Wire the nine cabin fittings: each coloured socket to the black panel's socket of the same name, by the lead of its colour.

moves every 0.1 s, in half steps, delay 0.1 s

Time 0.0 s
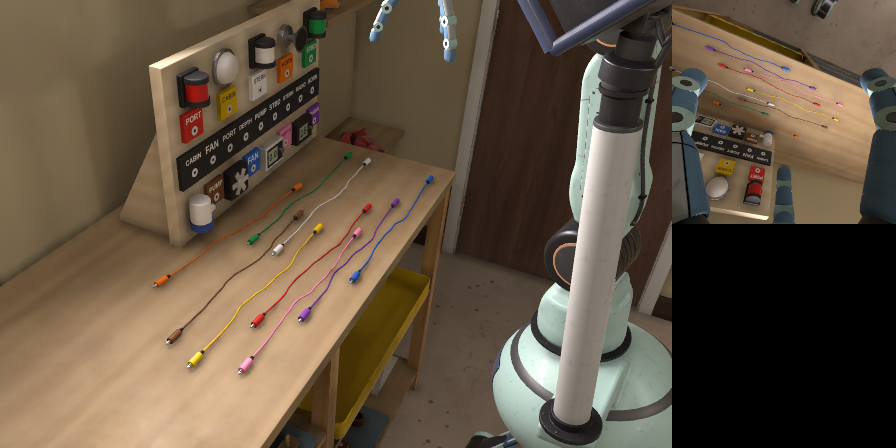C534 R547585524500600500443500418142t500418647i571541647m429541647e606557472

hold
B504497503
B515491512
B529484523
B540478531
B545475535
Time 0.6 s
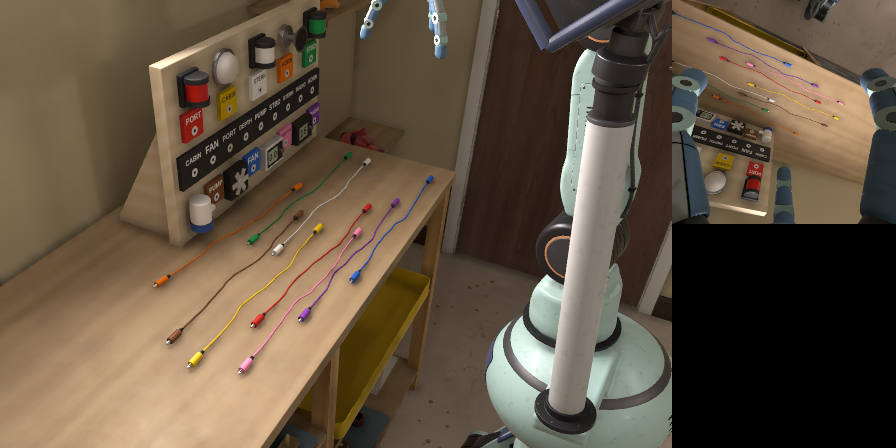C534 R540585529499600500447500415142t500418647i571541647m429541647e603557478

B546474535
B538478530
B525486520
B511494509
hold
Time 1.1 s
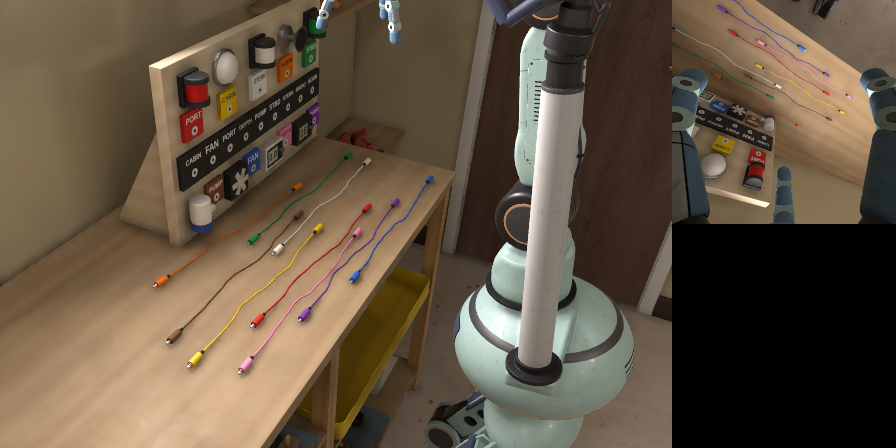C534 R523586543500600500456500410142t500418647i571541647m429541647e590557499

hold
hold
hold
hold
hold
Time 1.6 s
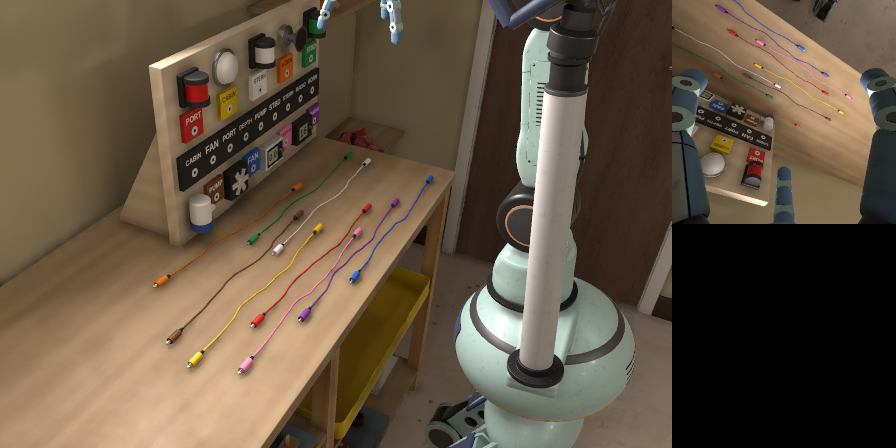C534 R524585542500600500456500410142t500418647i571541647m429541647e591557499

hold
R498522522502500498500t500511500i491495500m509495500
R495546548502502494500t500512500i490494500m510494500
R495564568502502492500t500510499i491495499m509495499
R495576582504502492500t500507499i491495499m509495499
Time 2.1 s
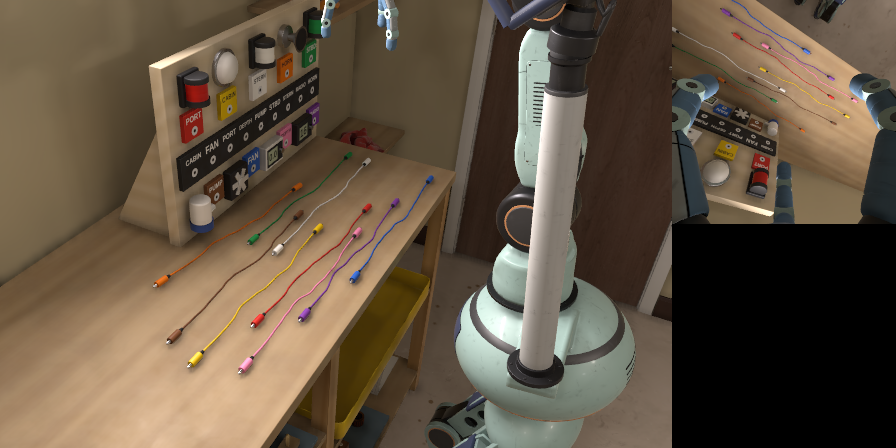C534 R523592548502600501455502411126t500429647i562536647m438535647e589558500

R497584588506502492500t500506500i490494500m510494500
R499586588506502492500t500506500i489494500m511494500
R501588588506502494500t500506500i489494500m511494500
R501590590508502494500t500507500i490494500m510494500
R503590590508502494500t500508500i490494500m510494500
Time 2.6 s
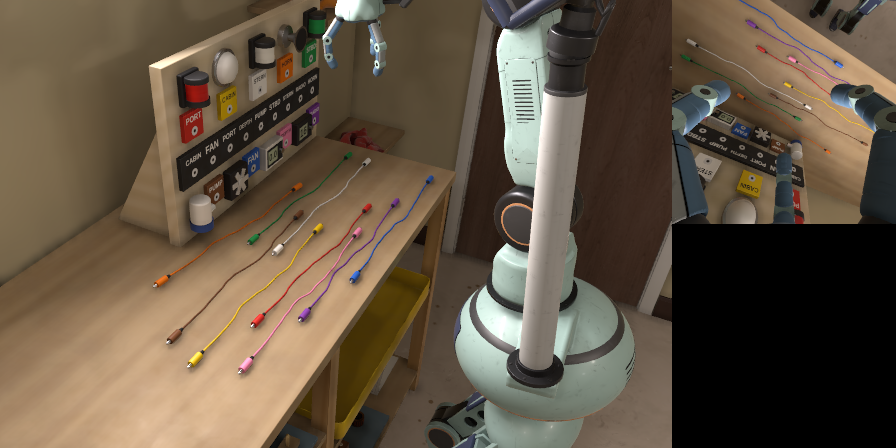C534 R524615572509599504454508412096t500439646i546527647m454527647e581560509

R503592588508500494500t500508500i490494500m510494500
R503590586508500496500t500509500i490494500m510494500
R505590586508500496500t500509500i490494500m510494500
R507592588508500496500t500511500i490494500m510494500
R507594588508500498500t500512500i489494500m511494500
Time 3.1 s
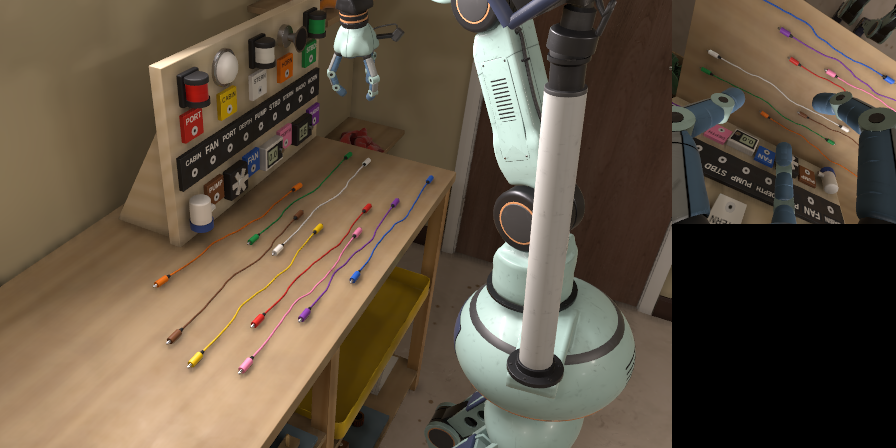C534 R525639596515598510454516412064t500453647i532518647m468518647e572566522

R507594586510498498500t500512500i489494500m511494500
R507594586510498498500t500512500i490494500m510494500
R509594584510498500500t500512500i495497500m505497500
R511596584510498500500t500512500i496498500m504498500
R511596584510498500500t500503499i495497498m505497498
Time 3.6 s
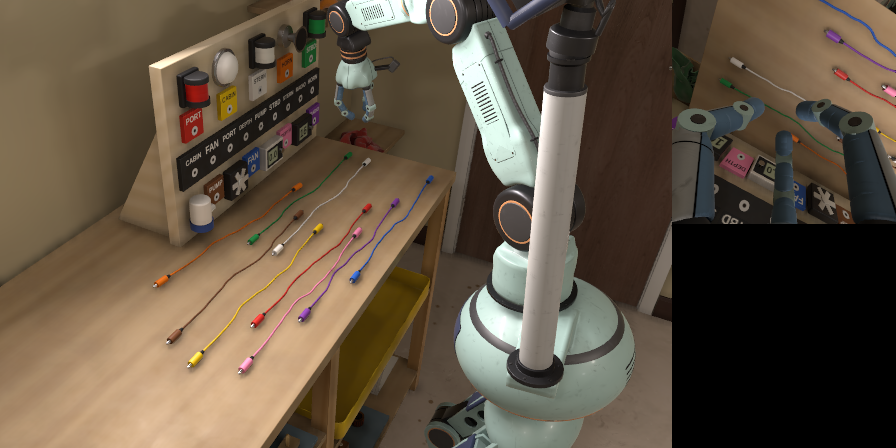C534 R528667621516597517456523413029t500474647i518511647m482511647e563580541

R511596584512496500500t500513495i481489490m519489490
R511594582512496500500t500504499i495497498m505497498
R513596578512498502500t500514495i486492492m514492492
R511590568512498502500t500498503i510506505m490506505
R507582554510496502500m490506505
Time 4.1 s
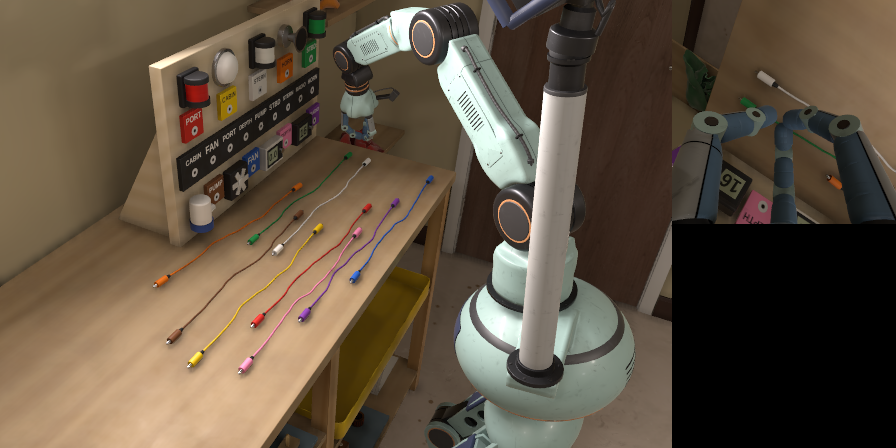C534 R532690641516595525457530415002t500486643i506503641m494503641e560593555

R504568534
R502556516504500502500
R500534504
R500510500
hold
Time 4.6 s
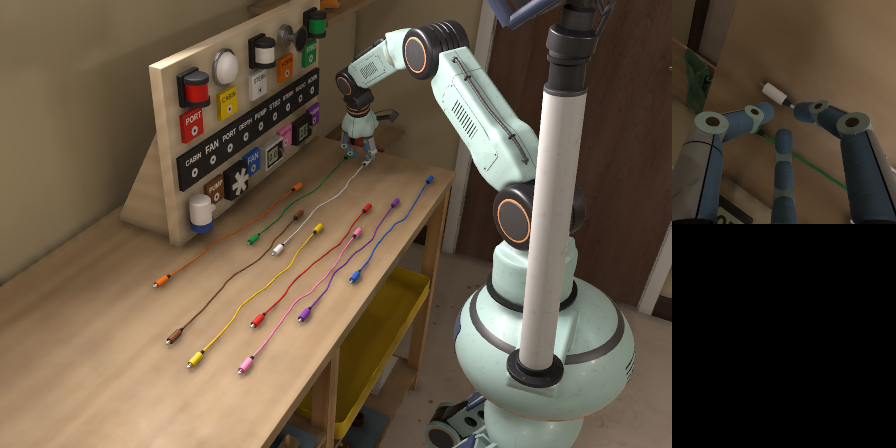C534 R533704648514595529458533415023t500480647i517510647m483509647e559603562

R500500500
R500504502
R508518518
R516530532
R514532524
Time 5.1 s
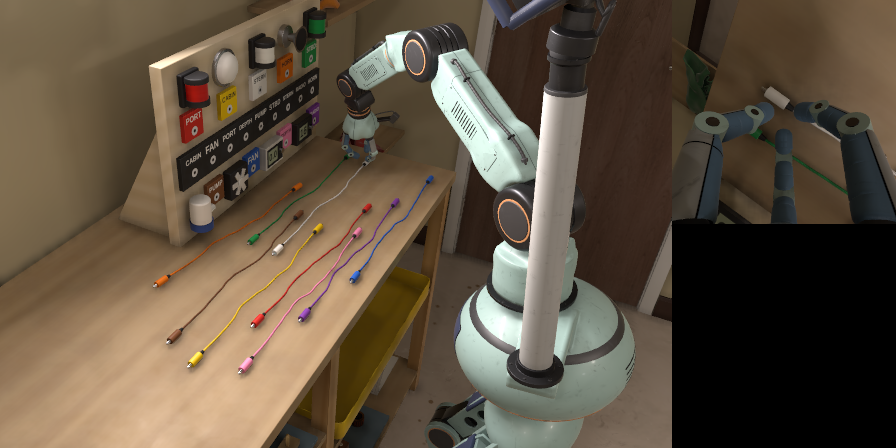C534 R534707650515595529458533415023t500480647i517510647m483509647e559605563

R506528508t500498500i502501500m498501500
R500522500
R498514500
R500506504
R504504504
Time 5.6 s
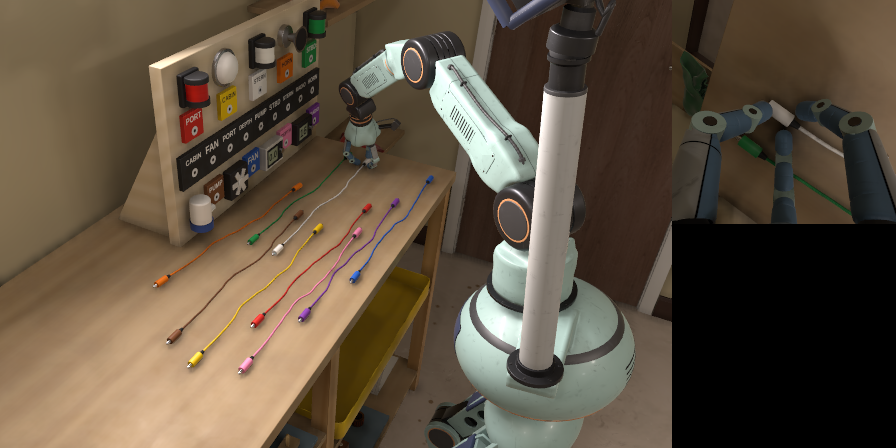C534 R535713652514594529458533415026t500479647i519511647m482510647e559610566

R504504506
R504506506
R504508506
R504508506m499501500
R502508504t500499500
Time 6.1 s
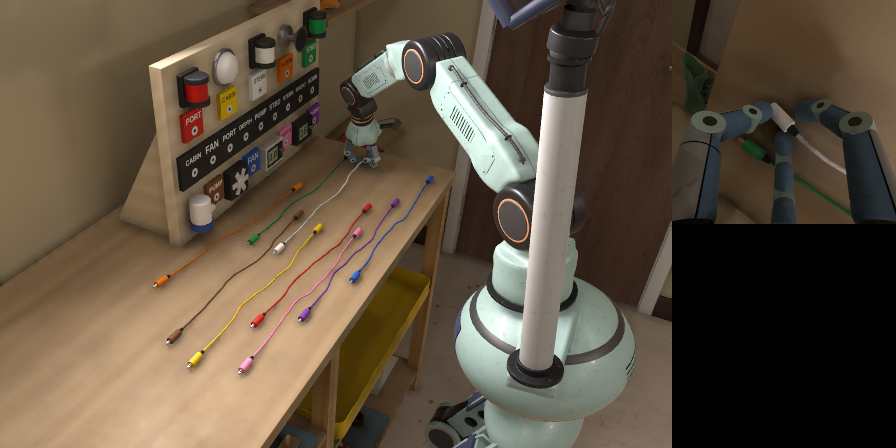C534 R536713654514594530458533415026t500479646i518510646m482510646e559611567

hold
Ri501501501m499501501
Ri497498501m503498501
hold
Ri496498500m504498500
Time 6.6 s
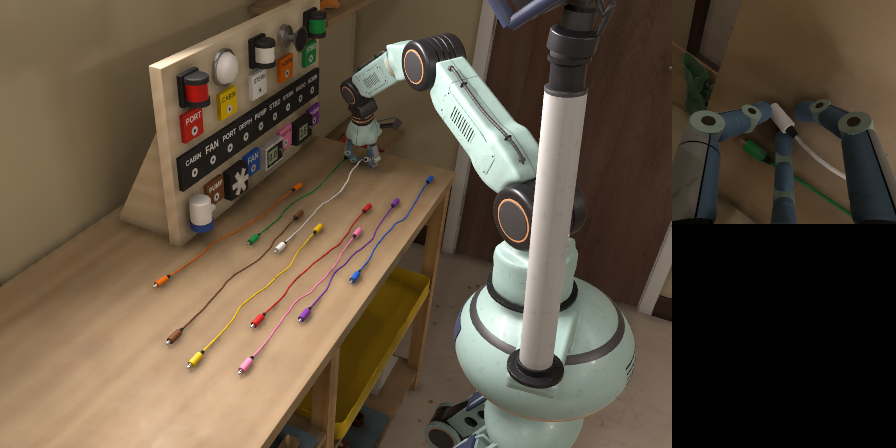C534 R536713654514594530458533415024t500478646i517509646m483509646e559611567

Rt500503499i496499498m504499498
Rt500506498i494498497m506497497
R500506500i495498497
hold
Rt500505499
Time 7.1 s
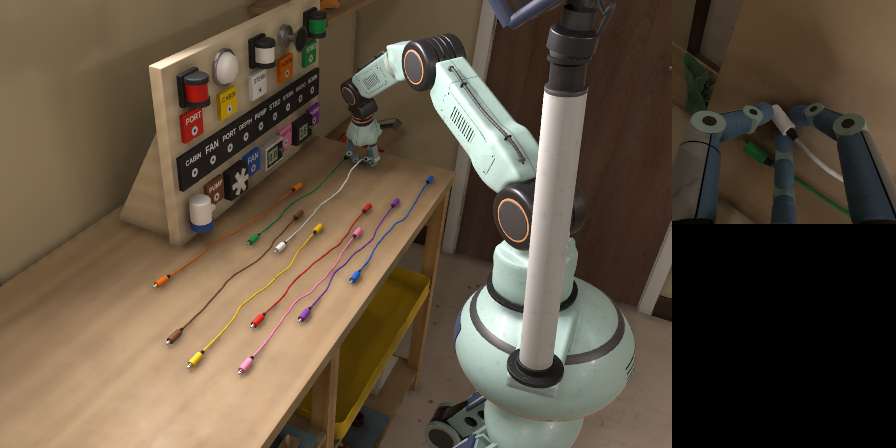C534 R536713654514594530458533415015t500480646i512507645m488507645e559611567

Rt500506498i496497498m504498498
Rt500507498i495497498m505497498
Rt500507497i494496497m506497497
Rt500508497i493496497m507496497
Rt500509497i492495496m508496496
R500502498t500510496i491494495m508495495
R500498498i490494494m509494494
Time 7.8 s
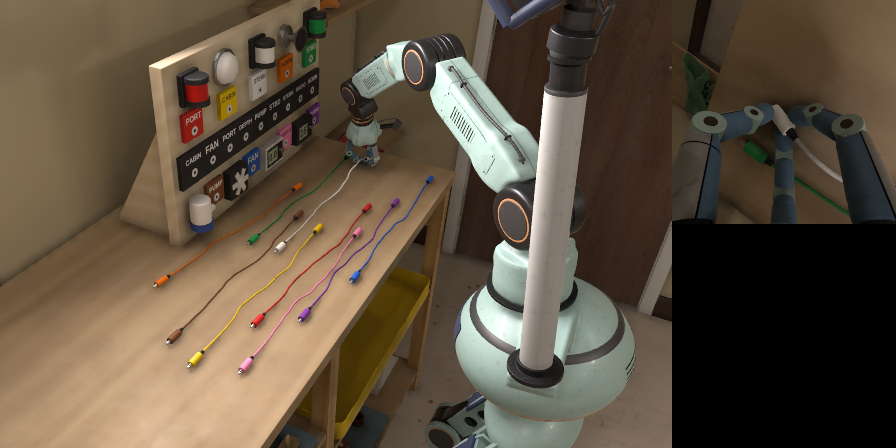C534 R536713654515594530458533416014t500481646i511507645m489506645e559611567

R500494500t500511495i489493494m510494494
R500492502t500511495i489493493m511494494
R500478502500500500500t500511495i489493494m511493494
R500456502502498500500t500512495i488492493
R492438498510490502500t500513494i487491492m512492493
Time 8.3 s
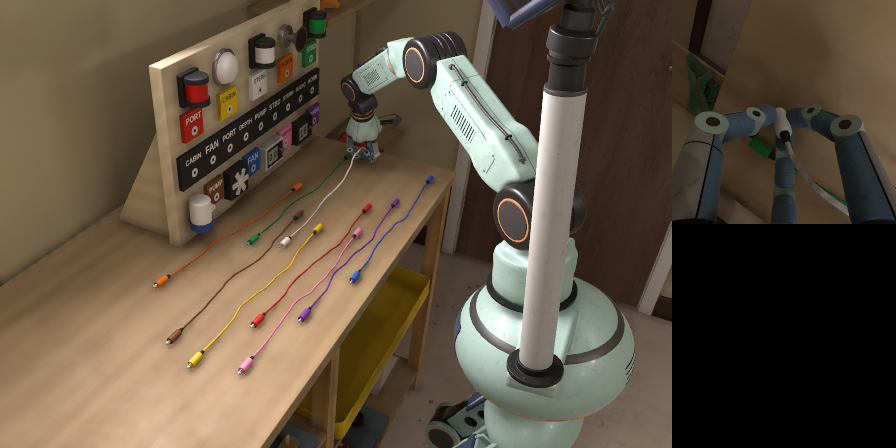C534 R536709654514594530458533415009t500483645i509506644m492505643e560610567

R480430496522476504500t500514493i486491491m513492492
R470440490530464508500i485490490m513491491
R464456486534456512500t500515492i484490489m514491490
R462470482536452516500t500516491i484489488m515490489
R462478480534452522500
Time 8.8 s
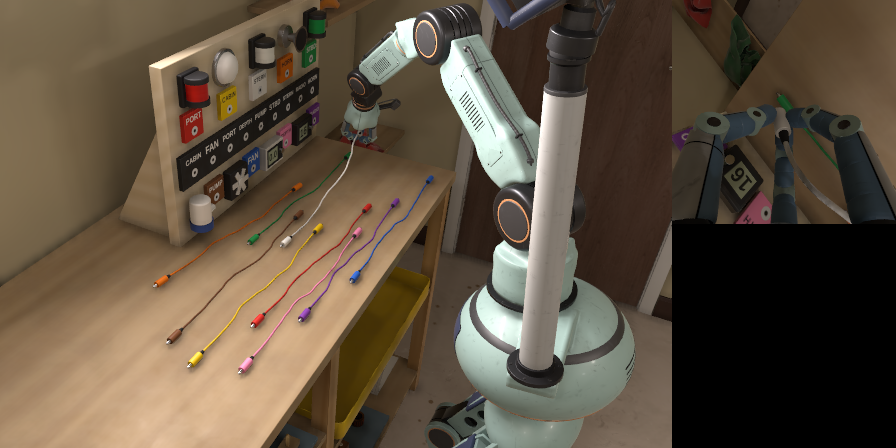C534 R529694653496584553480552417008t500484645i509505644m492505643e562593557

R462478476532450526500t500518490i482488487m516490488
R468476476532452526500m517489488
R470474476534454524500t500519489i481487486m518489487
R472474474536454522500t500520488i480487485m519488486
R470472472534450522500t500521488i479487484
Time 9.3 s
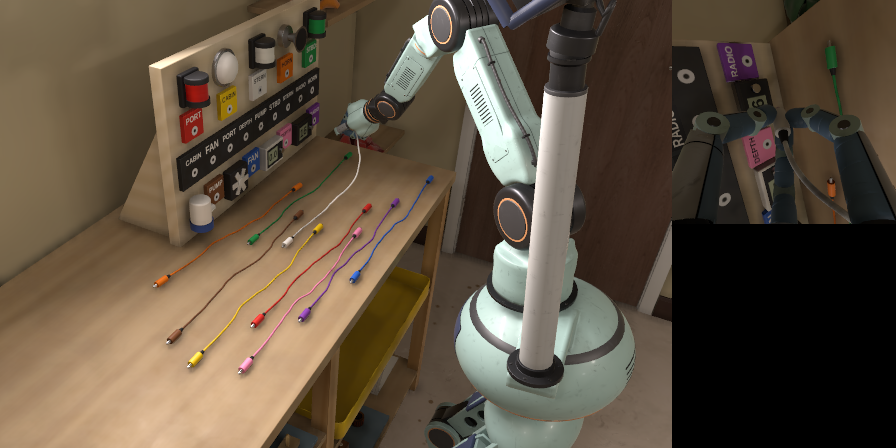C534 R518687647453560565501574433007t500484645i509505643m492505643e568585552

R472472472530450522500t500521487i478486483m520487485
R472472474530448522500t500522487i478485482m520487484
R470472476528446522500t500523486i477485481m521486483
R458476487524452518500i476484480m522486482
R438484507518466514500t500524485m523485481
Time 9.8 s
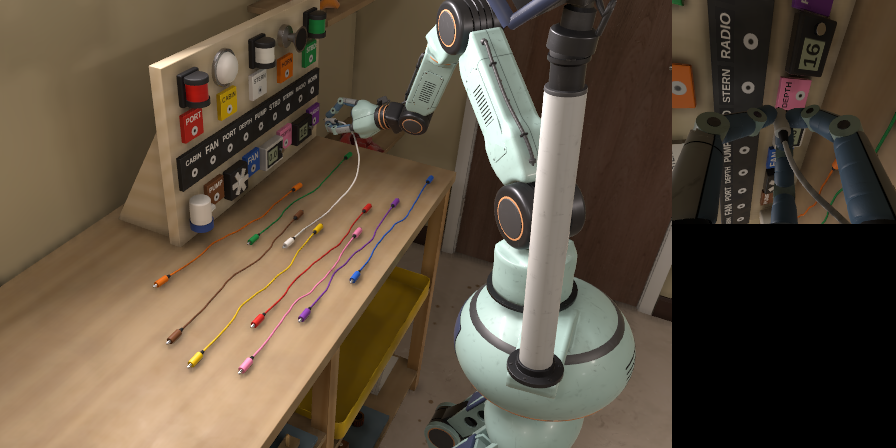C534 R509678639417531546511591459007t500484645i508505643m493505643e572589558

R428492521510480510500t500525484i475484478
R434496525i474483478m524484480
R456498521t500526483i474483477m524484479
R482498510t500527482i473482476m525484478
R496500502t500528481i473482475m526483477
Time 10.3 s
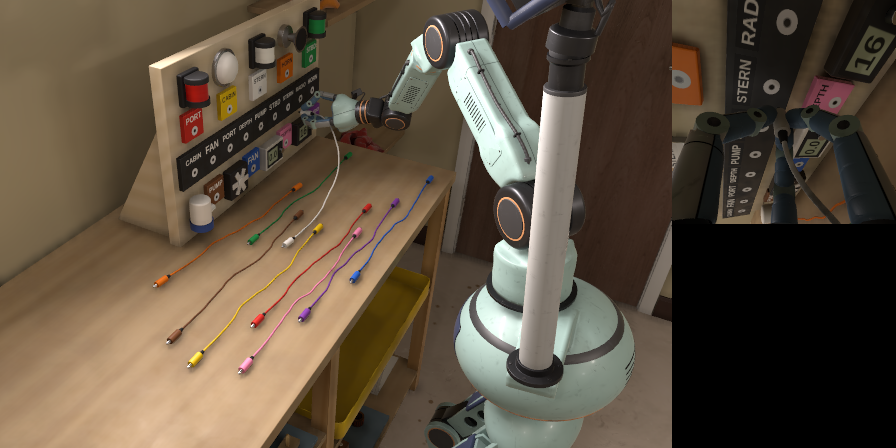C534 R494676643410524537511594467007t500484645i508505643m493505643e568598563

Ri472481474m526483476
Rt500529480i471481473m527482475
R494500504502502502500
R486500510504502508500t500530479i470480471m528481474
R480502516506504512500t500531478i470480470m528481472
R480502518506506512500
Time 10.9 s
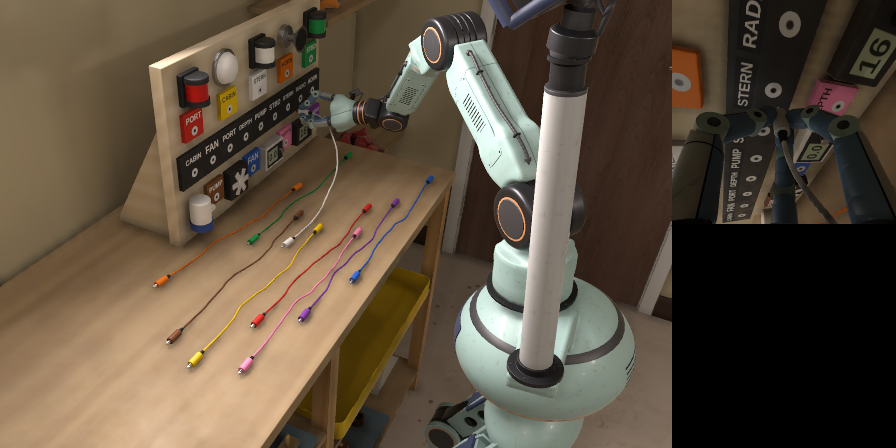C534 R492676644410521538508594468006t500484645i508505643m493505643e567600564

R482502514504504510500
R482498510
R484500508
R486500506
R486500506
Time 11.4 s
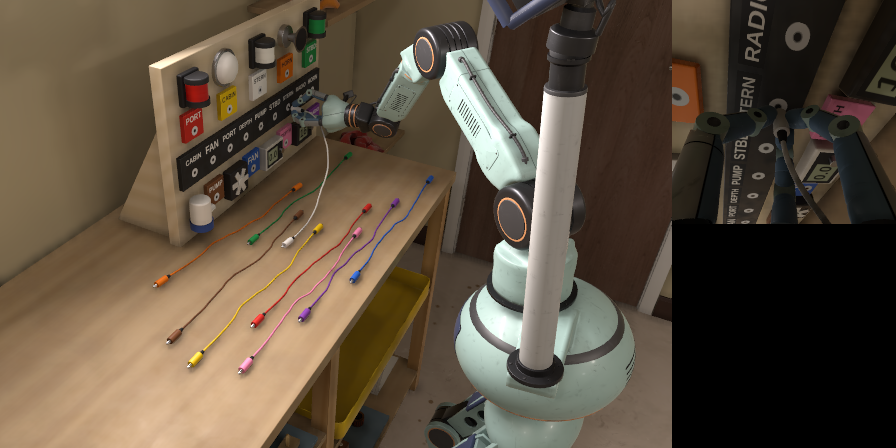C534 R487676648410513541501596471006t500484645i508505643m493505642e564605566

R482502508t500531477m527481473
R478502508
R474502508
R474502510i471479472m527480475
Rt500529481i469481470m530481471
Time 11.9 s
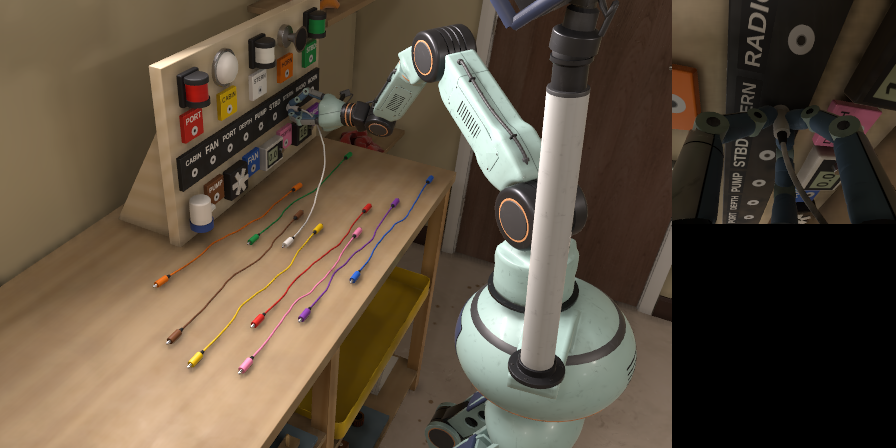C534 R485675649410513541501596471006t500485644i507505642m494505642e563606566

hold
R480504506500500498500
hold
hold
R488504502
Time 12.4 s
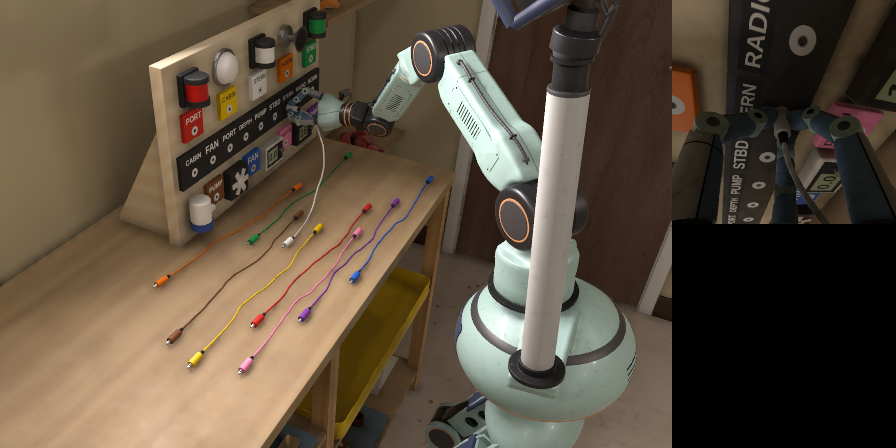C534 R485675649410513542500596471006t500485643i507506642m494506642e563606566

R496504498t500522487i475484479m524484480
R498502498t500508496i490494494m509494494
R496502498t500500499i500501500m500501500
Rt500498499i502502500m498502500
Rt500496500i503502500m497502500
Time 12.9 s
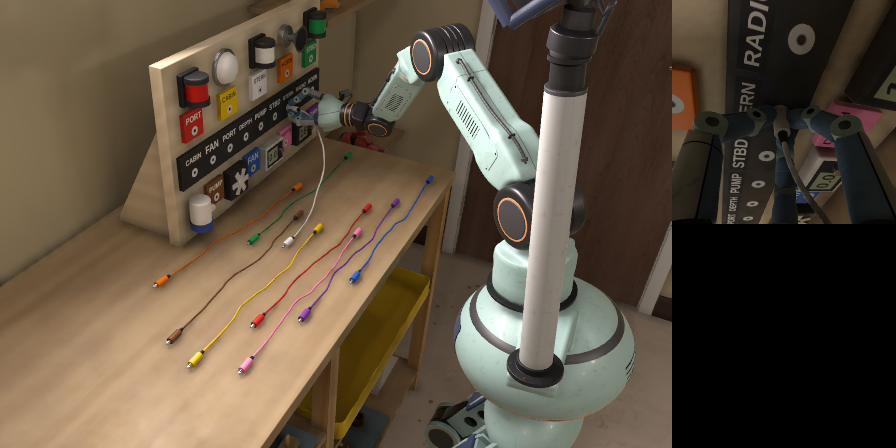C534 R485675649410513541501596471009t500483644i509506643m493506643e563606566

Rt500490502i512506502m488506502
Rt500487503i513506503m486506503
Rt500485504
Rt500485504m494502502
Rt500486504
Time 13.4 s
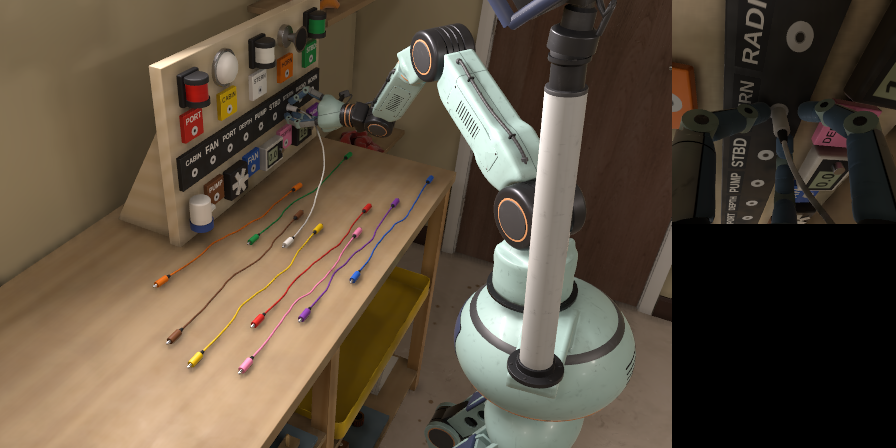C534 R485676649410513541501596471032t500476644i521513646m480513645e563606566

Rt500486504
Rt500486504
Rt500486504
R498498500t500486504
R522494490
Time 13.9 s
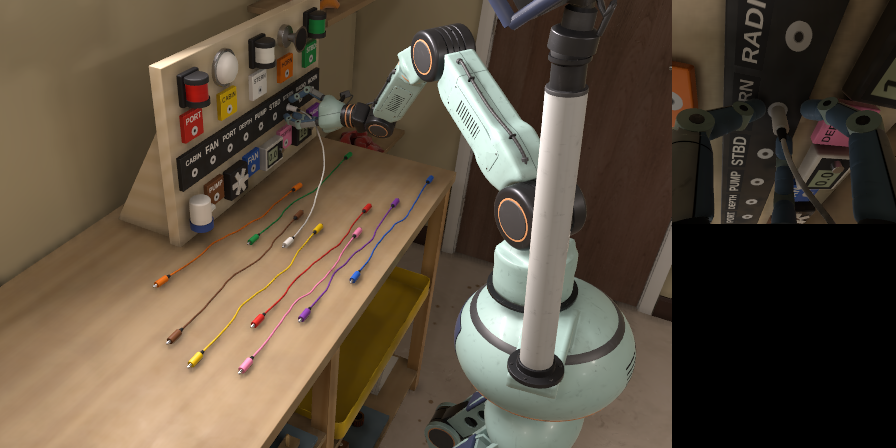C534 R485676648410513541501596471039t500471646i523514646m477513646e563606566

R550488479t500489503
R582484465t500505499
R601476453500498498500t500512498i497498500m504498500
R593464445502492494500t500518498i497498501
R569458439506480486500t500515499m504498500
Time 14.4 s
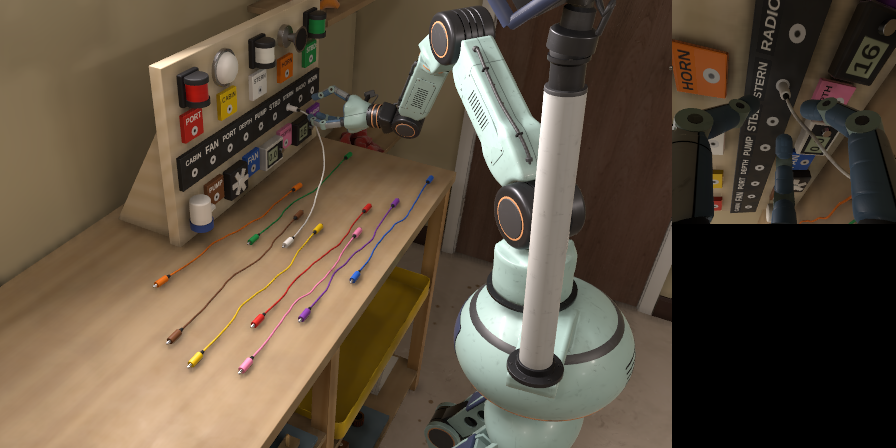C534 R504671639410514541502596471038t500468648i521513646m479513646e571596563

R527482430510466476500t500507499i496497500m504498500
R493512422512456468500t500504498i495497498m505497498
R475530420514452464500t500512495i484490492m516491493
R471532418516450462500t500505499i495497498m505497498
R471532418516450462500t500509496i489494494m510494494
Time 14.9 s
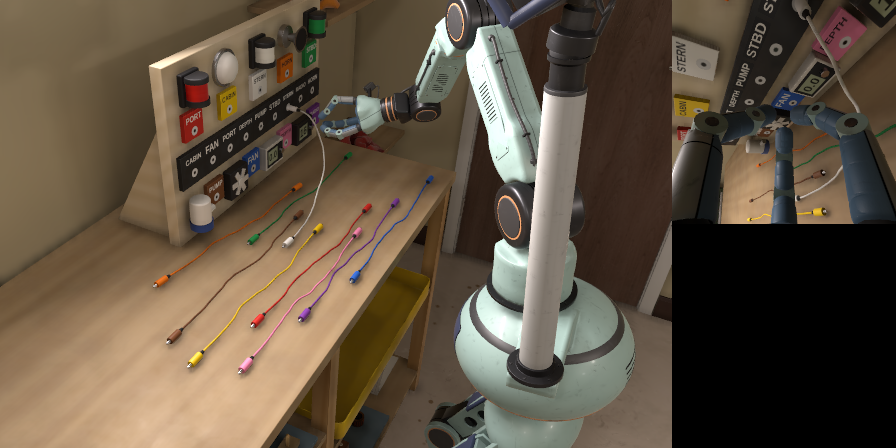C534 R506672619407535512534593488009t500486644i510506643m490506643e576585556

R473530420516450464500t500494503i508505504m492504504
R473532416516448464500
R475532418516450466500
R475532418518452466500
R475534418520450466500
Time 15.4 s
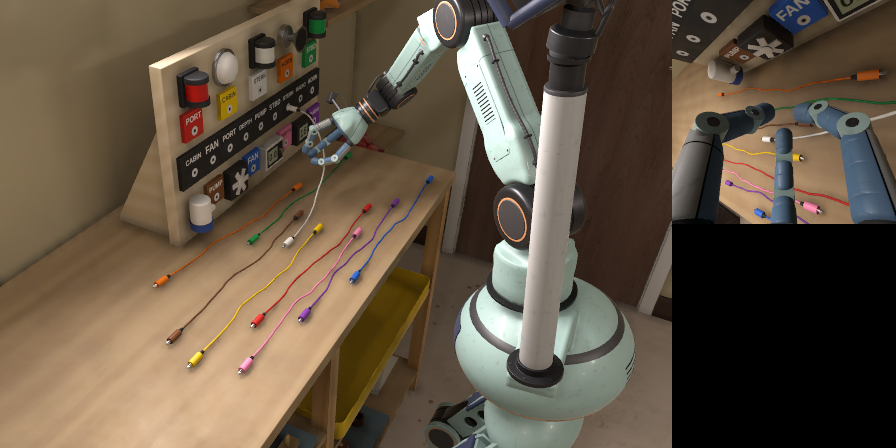C534 R499682595426565480560576525021t500481647i516510646m484509646e569583550

R475534416518450466500
R475534414518450466500
R475534414520450468500
R477536414520450470500
R481540422520456474500
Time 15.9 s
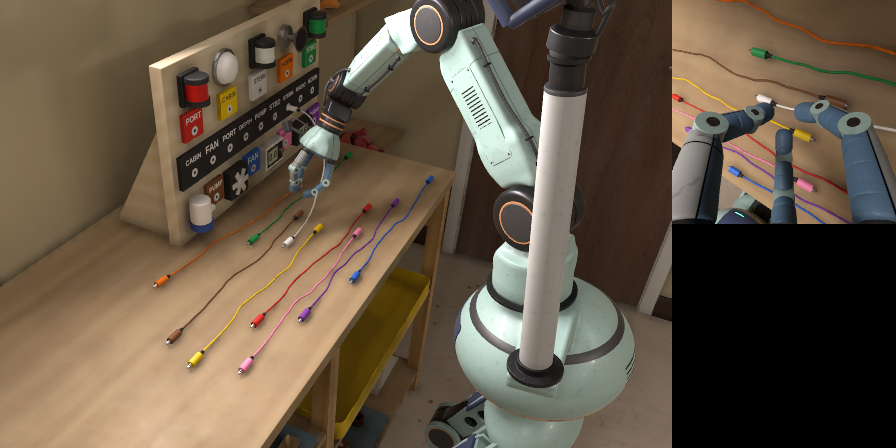C534 R492692572463587468558549565022t500481647i517510646m484509646e558582541

R483546434518460478500
R489550456510474484500
R494552476504486492500
R498532492
R502512498
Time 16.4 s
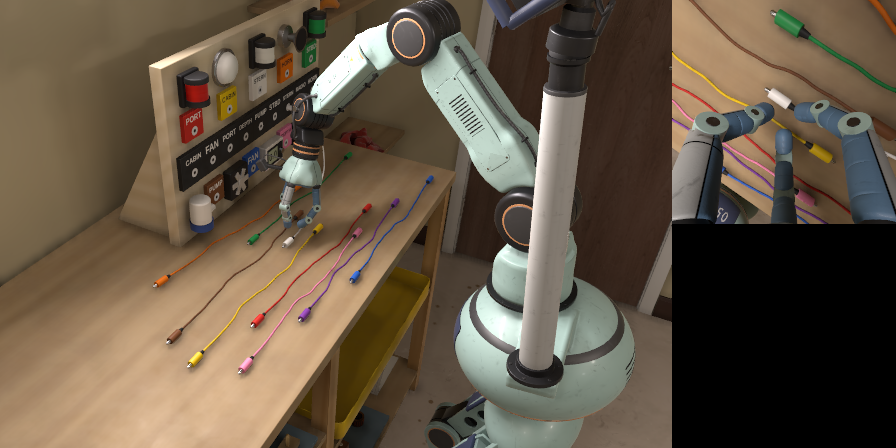C534 R489705559484594471545533583022t500481647i517510646m484509646e548586535

R502500500502500500500
hold
hold
R494514490498500498500
R488526480
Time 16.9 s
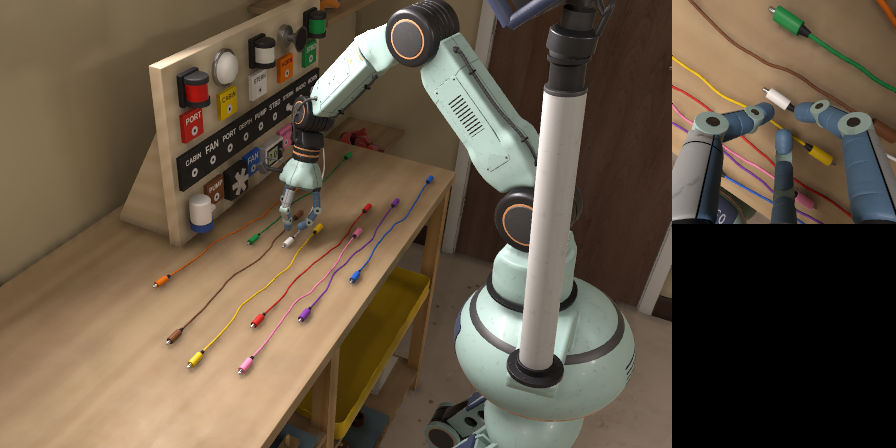C534 R490705559484595472545532583022t500481647i517510646m484509646e547587536

R490530484
R498528494t500498500i502501500m498501500
R502522500
R500514500
R498506498
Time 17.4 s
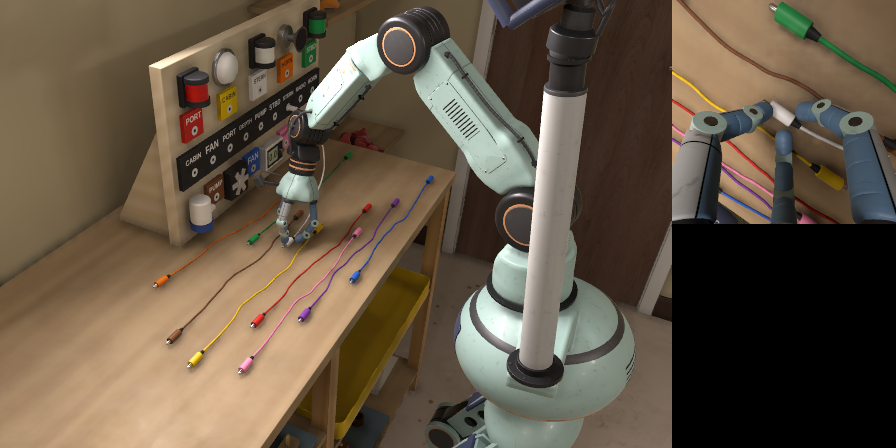C534 R488712556485595471545533583026t500479647i518511646m482510646e544590536

R496502494
R496504494t500499500
R498504494
R498506494
R498506494i500500501
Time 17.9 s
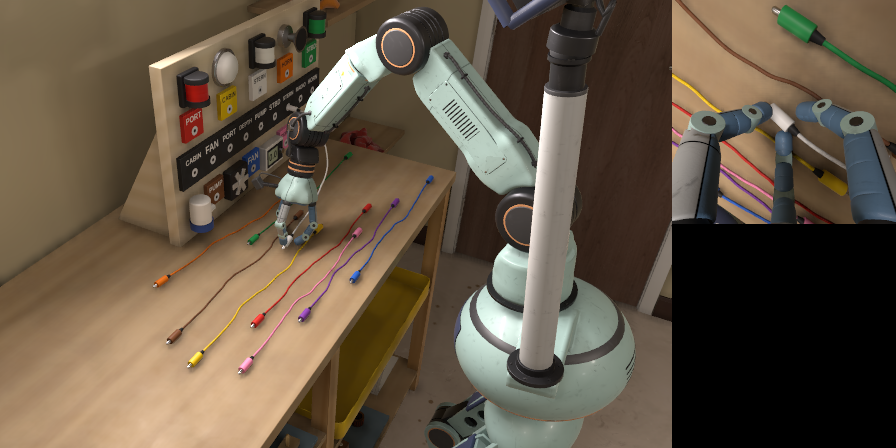C534 R487713555485594471545533583026t500479646i518511646m482510646e543591536

R498506496
Rt500499501i497498501m503498501
Ri497498501
Ri497498500m504498500
Rt500504498i497499498m504499498
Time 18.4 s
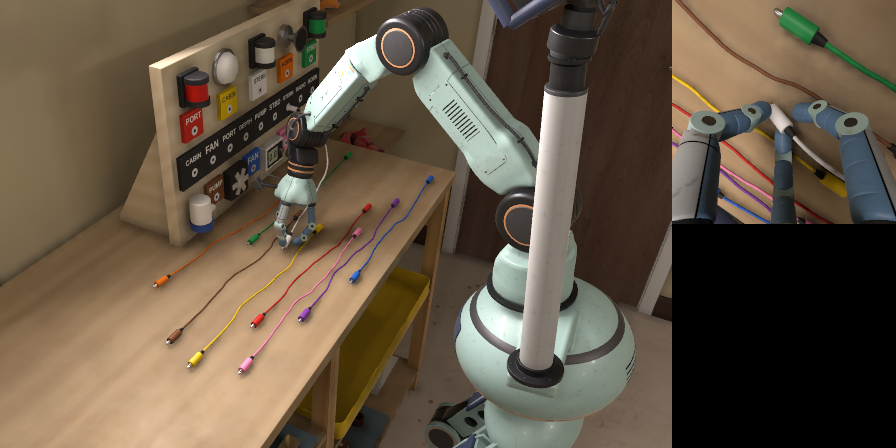C534 R487713555485595471545533583022t500478647i515508646m485508647e543591536

Rt500506498i495498497m506498497
Rt500506498
hold
Rm502498499
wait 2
R500500500
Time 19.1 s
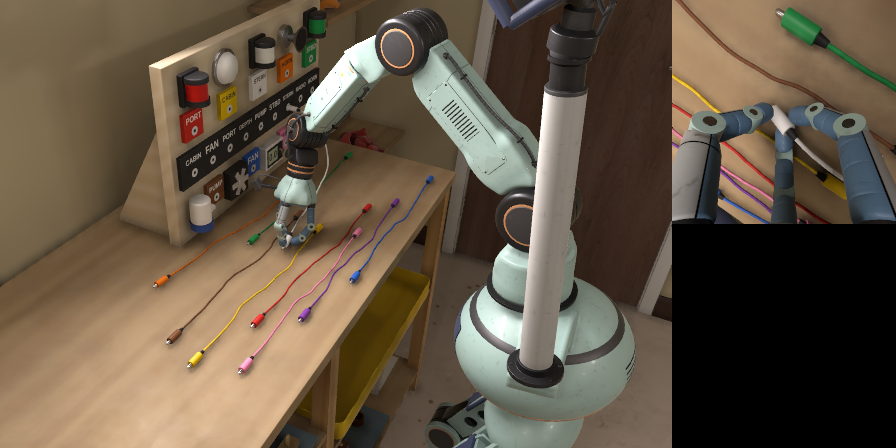C534 R487713554485594471545533583016t500480646i512507644m488507645e543591536

R500494500
R500490498500500500500
R498486498t500505498i496497498m505497497
R498468500500502500500t500505498i494496497m507496496
R500448504498506502500t500505498i493496497m508496496
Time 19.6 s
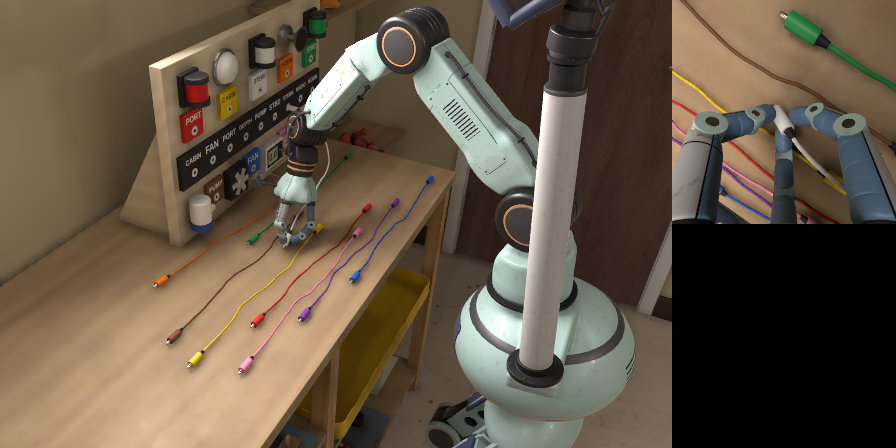C534 R487711554485594471545533583013t500483645i512507644m488507645e544590535

R504434514488518506500t500506498i492496496m508496496
R510432526478534508500i491496496m509496496
R510444538474544510500t500507497i490496495m510495495
R507452542470548514500t500508496i489495494m511495494
R507456542468550516500i488495493m512494493
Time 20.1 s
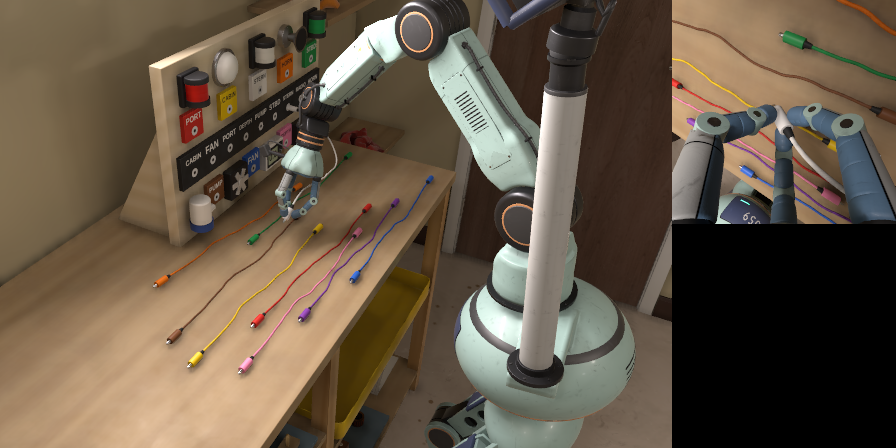C534 R488695559472589464560546566011t500484645i511506644m489506644e552583536

R507456544468550516500t500509496i487494493m513494493
R505456546466550516500t500510495i486494492m514493492
R505456546466550516500i485493491m515493491
R505458544468548518500t500511495i484493491m516492491
R505458546466550518500t500512494i483492490m517492490
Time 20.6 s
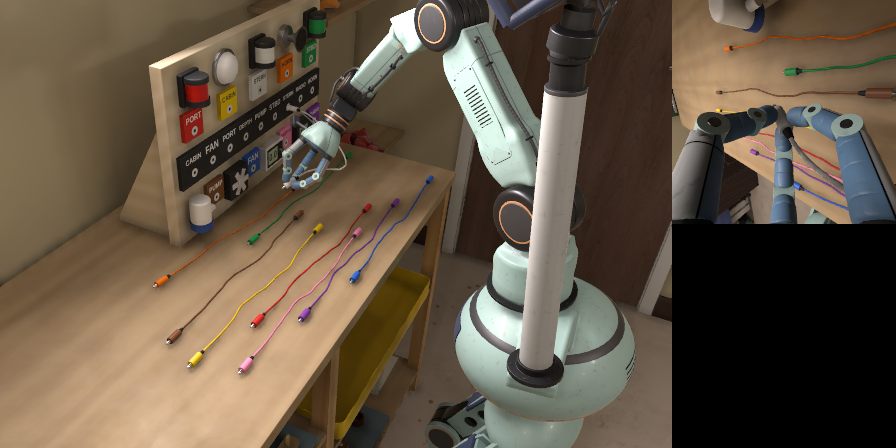C534 R489683571441570460571569516010t500485645i510506644m490506644e561581542

R505458546466548518500i483492489m518492489
R505458546466548520500t500513493i482491488m519491488
R505460546466548520500t500514492i481491487m519491487
R507460546466546520500i480491487m520490486
R507458548466546520500t500515492i479490486m521490486
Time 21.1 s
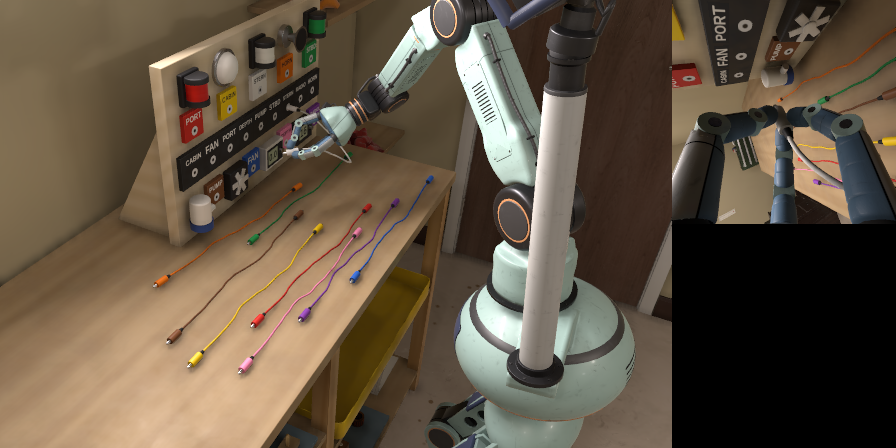C534 R490670584415546474553576463009t500485645i510506644m490506644e568580545

R507458548466546522500t500516491i478490485m522489485
R507458548466546522500i477490484m522489484
R507460548466546522500t500517490i476489483m523488483
R503460548466546524500t500518490i475489482m524488482
R495462550468544524500
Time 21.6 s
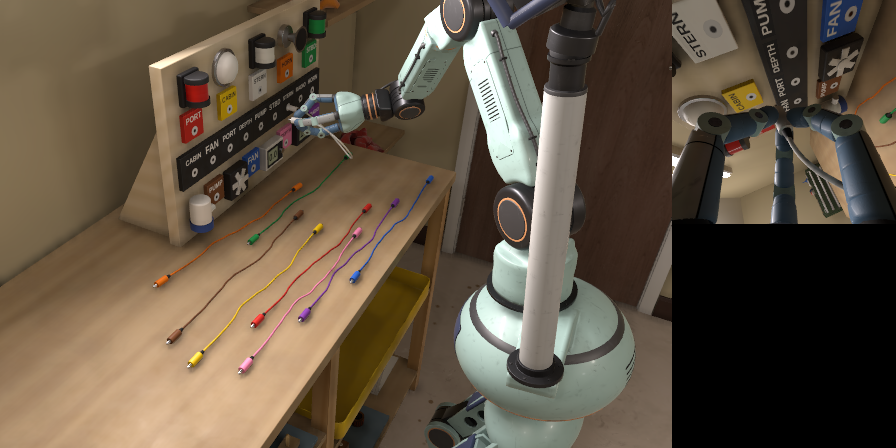C534 R492658598403524503514564425009t500486644i510506643m491506644e572577544

R469470554476534518500t500519488i474488480m526487480
R443484551484520510500i473487479m527486479
R437494539492510506500
R446500523t500520487i472486477m528485477
R468502512
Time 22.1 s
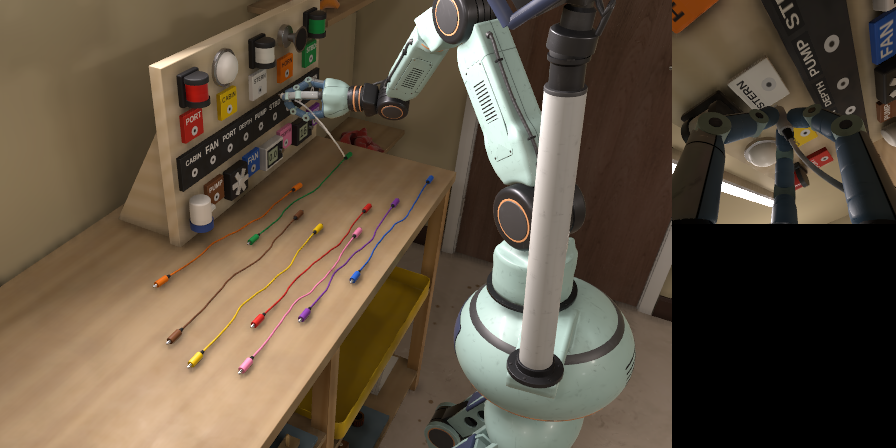C534 R483651612404513524485548414008t500486644i510506643m491506644e567579544

Rt500521486i470485475m529485475
Rt500522486m530484474
R500500500i469485474m531484473
Rt500523485i468484472m531483472
hold
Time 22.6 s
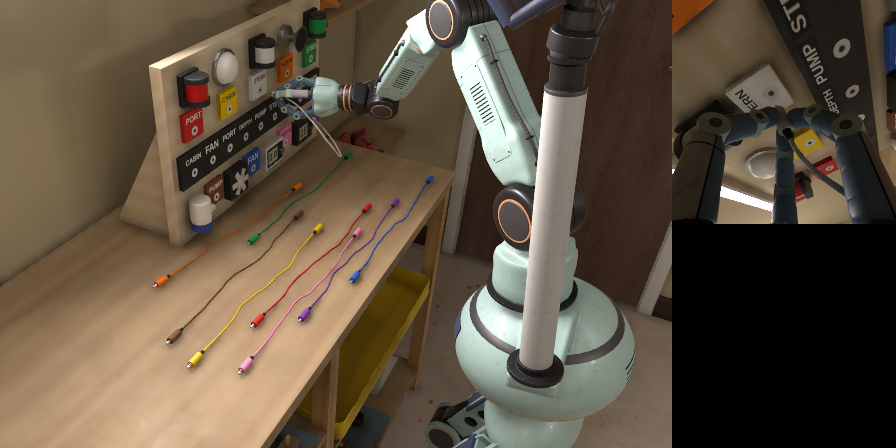C534 R479652614404512525484548414008t500487644i509506643m491507644e565581545

Rt500524484i467484470m533483470
hold
R496500502500498498500t500525483i466483469m534482468
R488498506498494494500t500526482i465483468m534481467
R484496510496492492500
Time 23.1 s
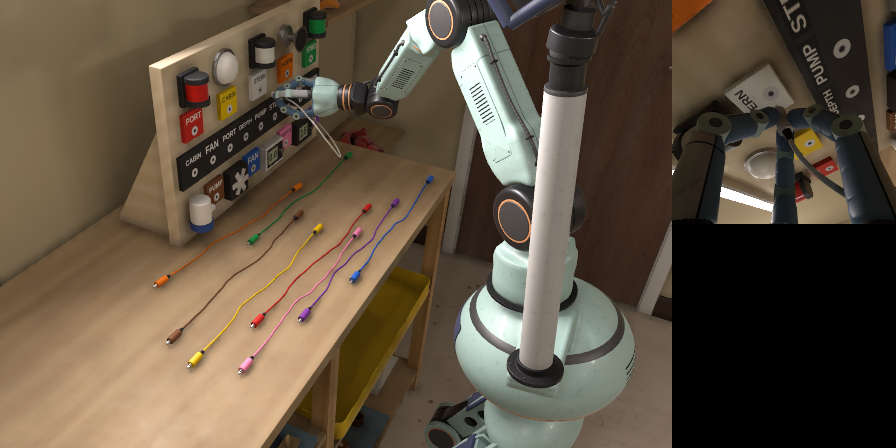C534 R478652614404513524485548414008t500487644i509506643m491507644e565581545

R482494512496492492500
R484496510498494494500
R484498508
R486500508
R486500508
